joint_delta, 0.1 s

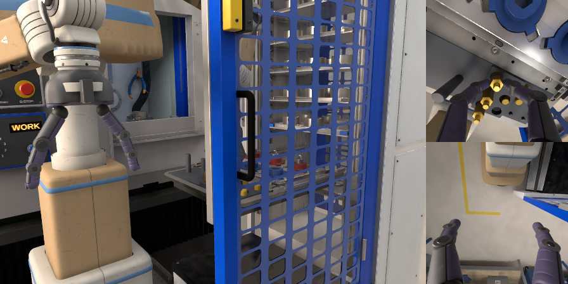R joints 21 -7 -43 93 24 -115 -69, 340 -65 183, 0 0 -100, 0 100 0, 126, tips 0 -74 146, 0 74 147. L joints -26 78 -52 114 -13 -34 -59, 49 441 46, 0 0 -100, 86 52 0, 20, tips 0 18 146, 0 -19 147. Torso joints 736. Base. Camera 833 -186 304, -80 58 -17, 59 81 -2

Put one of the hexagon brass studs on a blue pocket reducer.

L500500500500500500500481t500479490i500532483 B500500500
